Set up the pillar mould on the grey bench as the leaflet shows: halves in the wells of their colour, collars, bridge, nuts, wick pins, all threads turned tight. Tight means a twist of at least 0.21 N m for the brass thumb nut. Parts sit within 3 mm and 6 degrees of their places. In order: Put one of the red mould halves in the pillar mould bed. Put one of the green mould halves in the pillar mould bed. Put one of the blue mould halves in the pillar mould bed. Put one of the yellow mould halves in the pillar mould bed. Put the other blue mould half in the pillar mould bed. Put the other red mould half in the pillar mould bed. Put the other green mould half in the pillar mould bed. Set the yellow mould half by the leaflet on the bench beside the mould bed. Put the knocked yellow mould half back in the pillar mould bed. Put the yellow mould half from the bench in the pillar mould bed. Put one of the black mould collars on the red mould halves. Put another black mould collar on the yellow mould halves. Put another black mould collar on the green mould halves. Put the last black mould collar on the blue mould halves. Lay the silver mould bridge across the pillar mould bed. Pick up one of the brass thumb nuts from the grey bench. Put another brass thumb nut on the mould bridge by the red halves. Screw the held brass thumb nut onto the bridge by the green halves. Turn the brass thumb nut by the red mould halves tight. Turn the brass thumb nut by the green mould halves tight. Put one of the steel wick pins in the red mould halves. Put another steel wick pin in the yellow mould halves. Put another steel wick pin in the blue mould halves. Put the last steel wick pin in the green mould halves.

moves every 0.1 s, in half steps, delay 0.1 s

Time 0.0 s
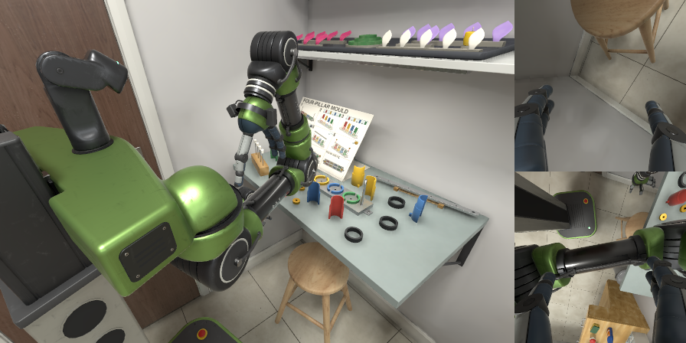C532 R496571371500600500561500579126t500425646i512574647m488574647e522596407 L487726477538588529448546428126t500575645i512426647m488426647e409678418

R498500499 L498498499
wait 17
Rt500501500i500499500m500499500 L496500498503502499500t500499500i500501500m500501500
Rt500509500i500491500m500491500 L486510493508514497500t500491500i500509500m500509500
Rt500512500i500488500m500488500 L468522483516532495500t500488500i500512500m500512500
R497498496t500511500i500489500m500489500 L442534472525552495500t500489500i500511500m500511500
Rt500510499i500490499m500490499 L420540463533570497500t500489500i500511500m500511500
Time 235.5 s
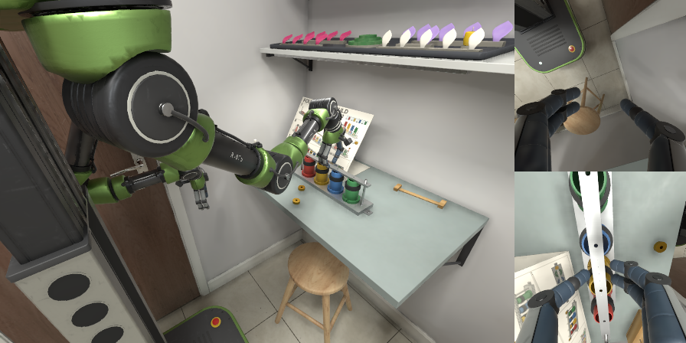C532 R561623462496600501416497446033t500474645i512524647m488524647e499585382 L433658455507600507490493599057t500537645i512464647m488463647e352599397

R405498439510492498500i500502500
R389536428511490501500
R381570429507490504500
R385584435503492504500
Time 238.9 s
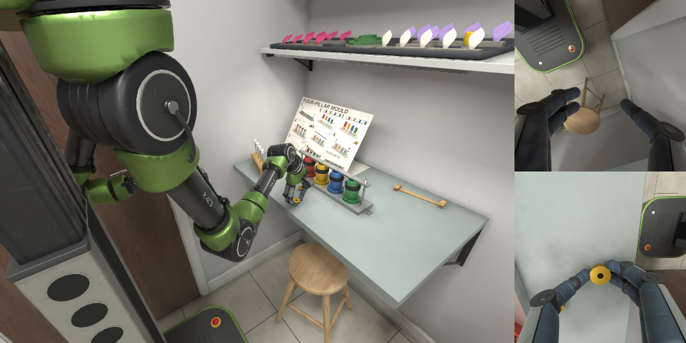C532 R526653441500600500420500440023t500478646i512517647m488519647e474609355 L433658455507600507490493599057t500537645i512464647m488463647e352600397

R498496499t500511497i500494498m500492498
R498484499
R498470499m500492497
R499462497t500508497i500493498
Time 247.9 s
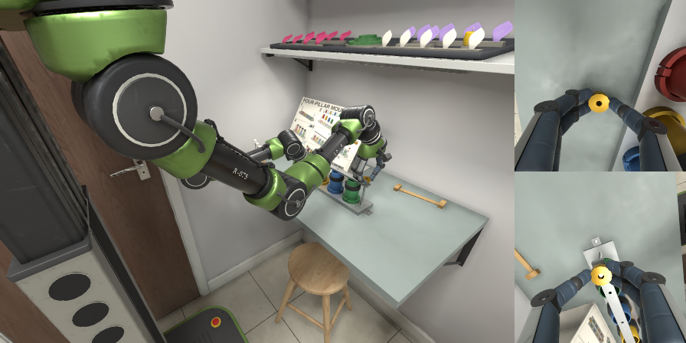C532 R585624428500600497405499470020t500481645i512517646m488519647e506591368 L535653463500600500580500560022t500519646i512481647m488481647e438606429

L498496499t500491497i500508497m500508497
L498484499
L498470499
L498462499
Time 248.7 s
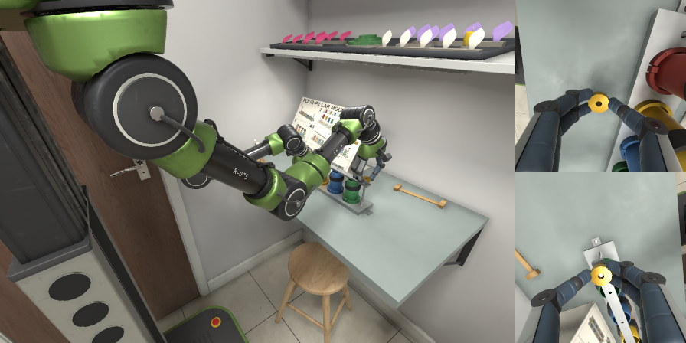C532 R585624428500600497405499470020t500481645i512517646m488519647e506591368 L535647463500600500580500560020t500519645i512482647m488482647e439606429

hold
hold
L497474505500498500500
L497448514501496498500
L498418535502494496500
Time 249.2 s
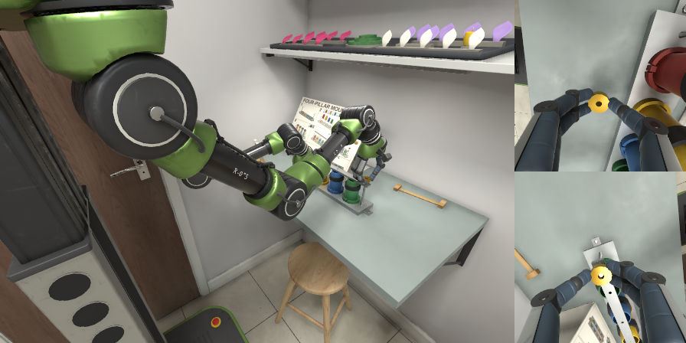C532 R585624428500600497405499470020t500481645i512517646m488519647e506591368 L535646463500600500580500560020t500519645i512481647m488482647e439606429

L498402555504490497500
L504390579503486499500
L509388595502484501500
L515396609499484502500
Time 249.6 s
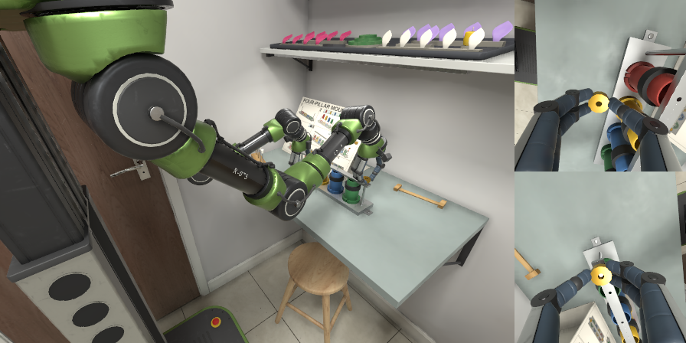C532 R585624428500600497405499470020t500481645i512516646m488519647e506591368 L535630473502600502576498565020t500519645i512482647m488482647e445602435

L520410617499484502500
L521436610499484502500
L519464598499486502500
R499500497 L514494568499490502500
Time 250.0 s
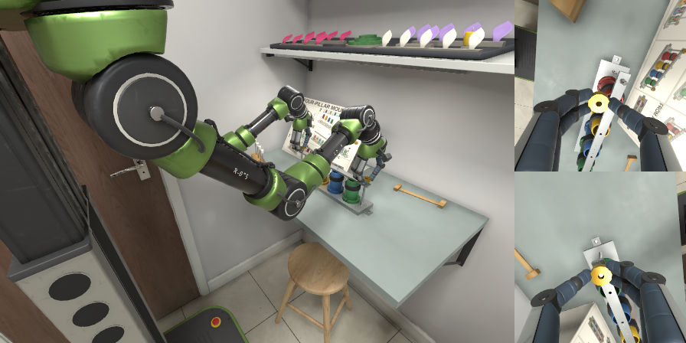C532 R585624428500600497405499470020t500481645i512517646m488519647e506591368 L539617491500600501570499571020t500519645i512482647m488482647e454593445

L507512542
L504516518
hold
hold
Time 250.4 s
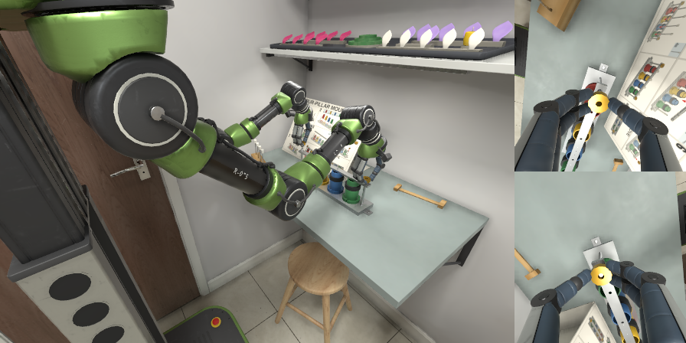C532 R585624428500600497405499470020t500481645i512517646m488519647e506591368 L540618498499600500568500574020t500519645i512482647m488482647e456590447

hold
hold
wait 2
L499500497
L497504496502500501500
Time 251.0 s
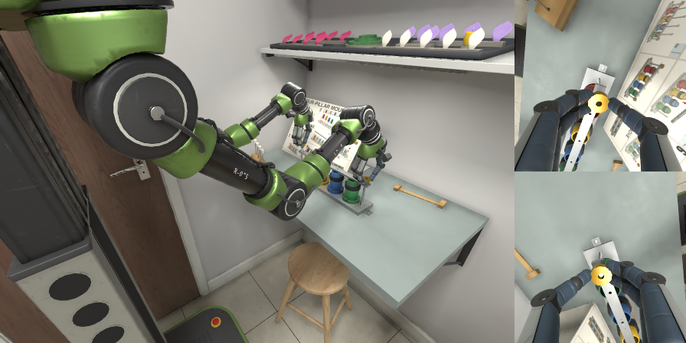C532 R585624428500600497405499470020t500481645i512517646m488519647e506591368 L540619498500600500568500574020t500519645i512482647m488482647e456591447

L497508496
L498510499
L498510499
L498510499
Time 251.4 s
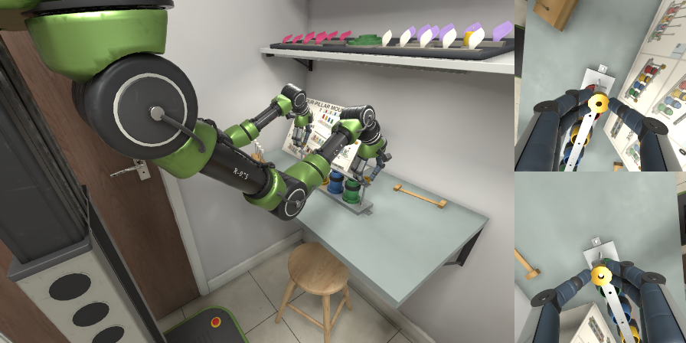C532 R585624428500600497405499470020t500481645i512517646m488519647e506591368 L540620498499600501568500574020t500519645i512482647m488482647e455591447

L499510497
L499512497
R499498497 L499498497
hold
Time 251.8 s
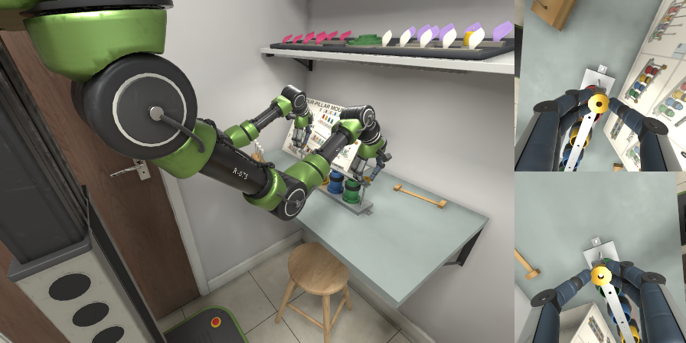C532 R585624428500600497405499470020t500480645i512516646m488518647e506591368 L540621498499600501568500574020t500519645i512482646m488482646e455591447

hold
hold
hold
hold
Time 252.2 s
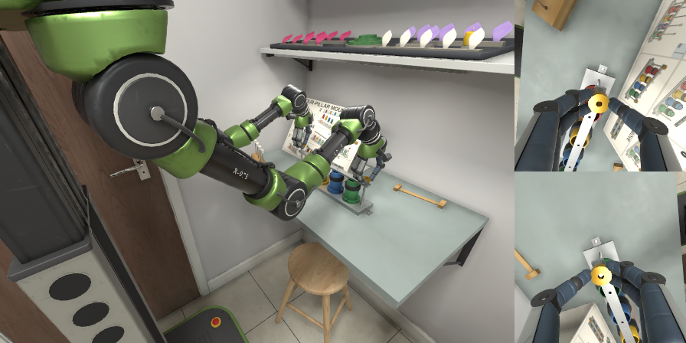C532 R585624428500600497405499470020t500480645i512516646m488519647e506591368 L540621498499600501568500574020t500519645i512482646m488482646e455591447

hold
L497496496
L497492496
L497492496502500501500
L499492497505500503500
L499496497
L499500497
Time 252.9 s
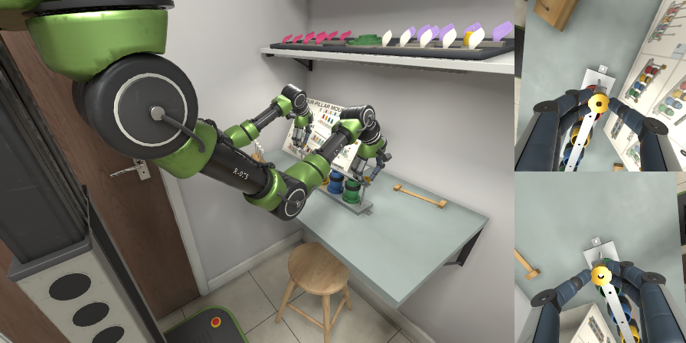C532 R585624428500600497405499470020t500480645i512516646m488519647e506591368 L540620498498600502568499574020t500519645i512482646m488482646e455591446

L499504497
L499506497
hold
L498502499
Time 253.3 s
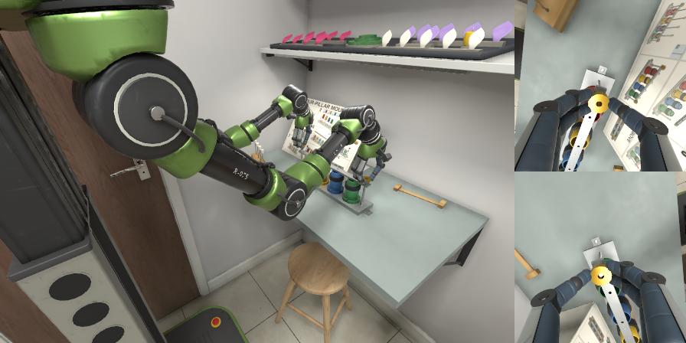C532 R585624428500600497405499470020t500480645i512516646m488519647e506591368 L540621498498600503568499574020t500519645i512482646m488482646e455591446

hold
L496500498
L496500498
L496500495
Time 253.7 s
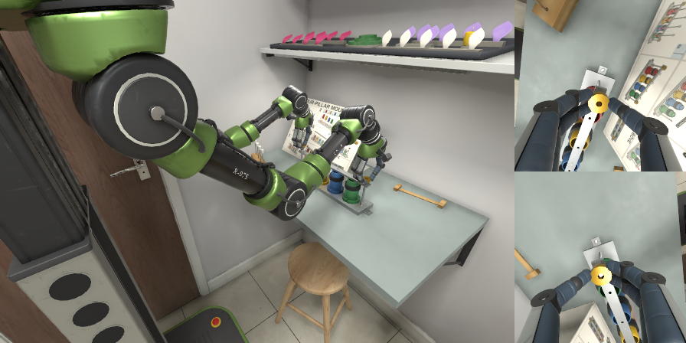C532 R585624428500600497405499470020t500480645i512516646m488519647e506591368 L540621498498600503568499574020t500519645i512482646m488482646e455591446

L497500496
L500498496
L501500498
hold
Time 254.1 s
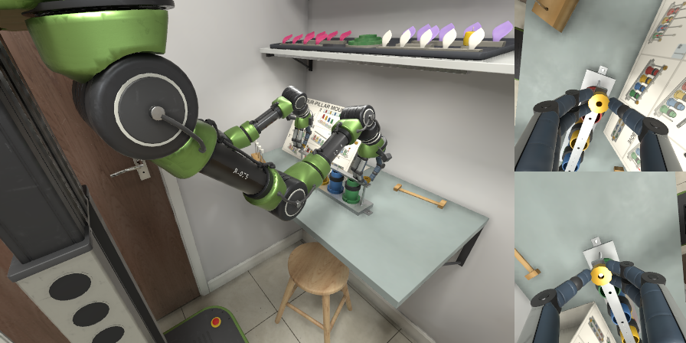C532 R585624428500600497405499470020t500480645i512516646m488519647e506591368 L540622498498600503568499574020t500519645i512482646m488482646e455591446

L500502500
L498504499
L498508499
L496510498
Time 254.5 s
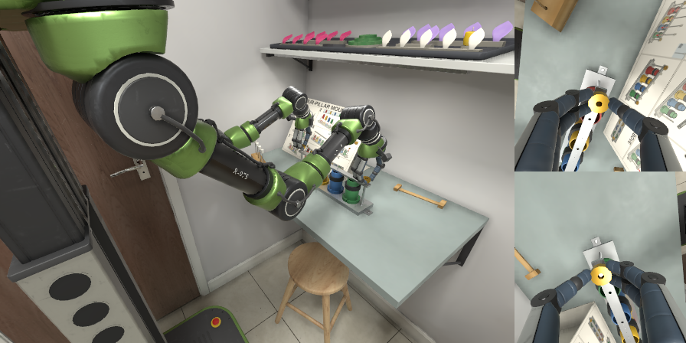C532 R585624428500600497405499470020t500480645i512516646m488519647e506591368 L540622498498600503568499574020t500519645i512482646m488482646e455591446

hold
hold
L498500499
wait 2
R499498497503546499500t500506498i500495498m500494498 L498498499496504498500t500492498i500505499m500506499
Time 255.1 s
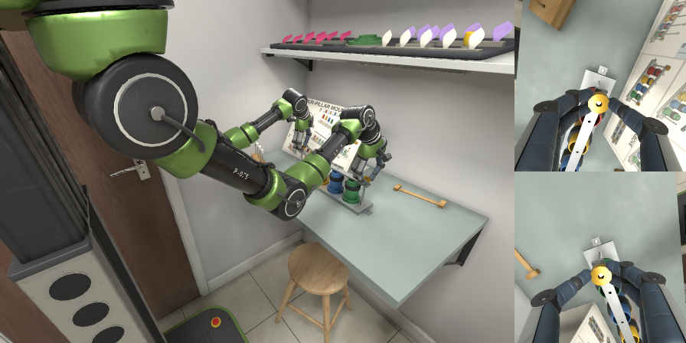C532 R585624428500600497405499470020t500480645i512516646m488519647e506591368 L540624498498600503568499574020t500519645i512482646m488482646e455592446

R499496497505594498500t500502499i500498499m500498499 L498498499495508497500t500497499i500502499m500502499
R499496497504630497500t500501500i500499500m500499500 L498498499495510497500t500501500i500499500m500499500
R499496497502646496500t500501500 L498498499496512498500t500500499i500501500m500500499
R498496499499650497500t500500501i500501500 L498498499498512499500t500499500i500501500m500501500
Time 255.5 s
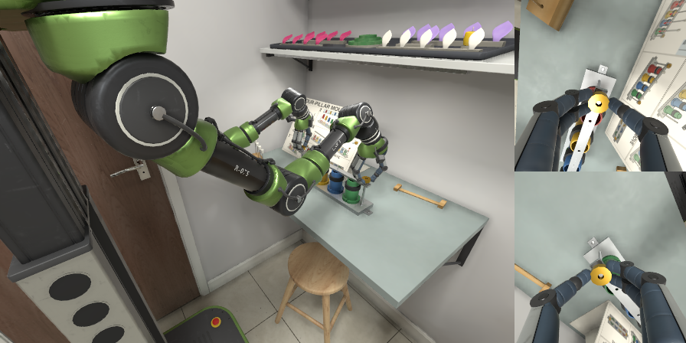C532 R584624428498600500402498517022t500479645i512517646m488520647e508586373 L540624498499600501570500571022t500520646i512480646m488481647e454592447

R501496498499652497500t500502499i500499500 L498498499499512497500t500501500i500500499m500499500
R501496498499652497500t500501500i500499500m500499500 L498498499501512498500t500503500i500497500m500497500
R499494497496636498500t500500499i500499500m500501500 L498498499500504500500t500504500i500496500m500496500
R499494497496558498500t500498500i500501500m500502500 L498498499500460500500t500506500i500494500m500494500
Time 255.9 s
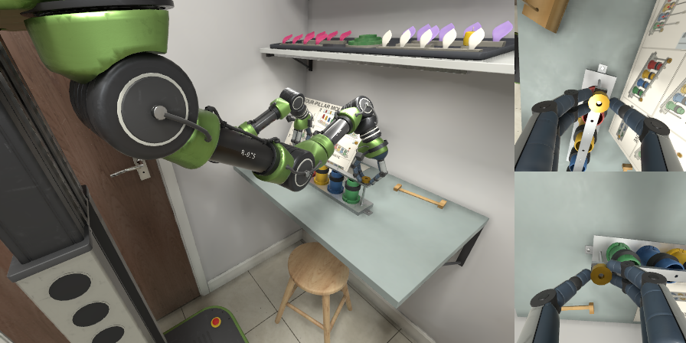C532 R584624428499600501447499585022t500479645i512518646m488519647e515572382 L540623498500600500575500566025t500522646i512479646m488479647e454592447

R499496497498466499500t500497500i500503500m500504500 L498500499500410500500t500504500i500497500m500496500
R499498497500392500500t500496500i500503500m500505500 L499498497500370500500t500502500m500498500
R499498497500358500500t500497500i500503499 L499496497501350498500
R497496496498344499500m500502500 L499496497503344499500
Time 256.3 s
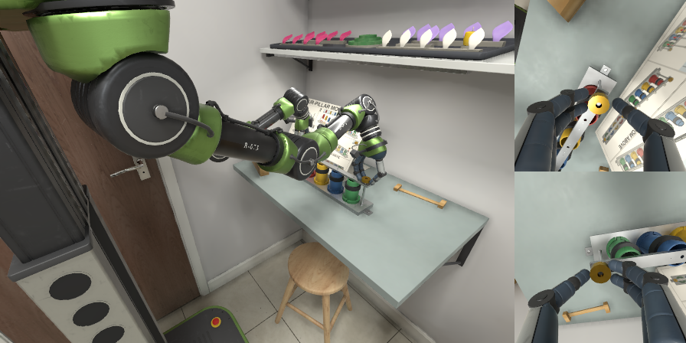C532 R585624428499600501443499582028t500477645i512520647m488523647e514574381 L540624498499600499546501589034t500526646i512475646m488475647e457590446

R497496496499342497500t500504500i500498500m500495499 L498496499504340502500t500496500i500504500m500504500
R499496497499340497500t500504499i500497500m500495499 L497496501504340502500t500495500m500505500
R501496498502358496500t500513496i500490498m500489497 L495494502504356502500t500495500i500505500m500505500
R501496498502438496500t500502500i500499500m500499500 L495494502504438502500t500499500i500500501m500501500
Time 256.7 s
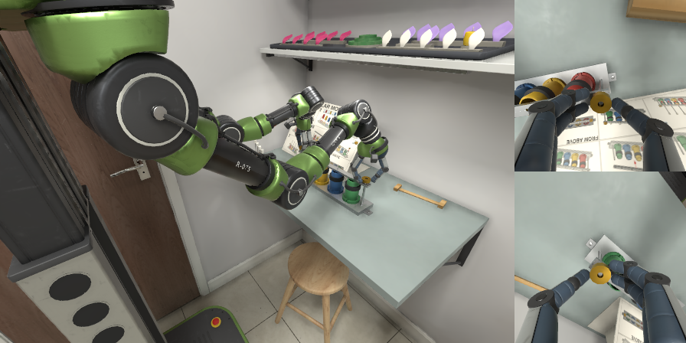C532 R584623428498600499400498499026t500478645i512520646m488521646e506589370 L540624498501600499452502588028t500523646i512478646m488478647e470575449

R499498497502532496500t500510497i500493498m500493498 L496494500502532501500t500492497i500504498m500504498
R497496496501606498500t500518493i500484494m500487495 L496498498502606501500t500486494i500510496m500510496
R497498496501642498500t500521490i500481492m500483493 L496498500500642500500t500481492i500515495m500514495
R499496497499656497500t500520491i500483493m500485494 L498496499502656501500t500479491i500515495m500515495
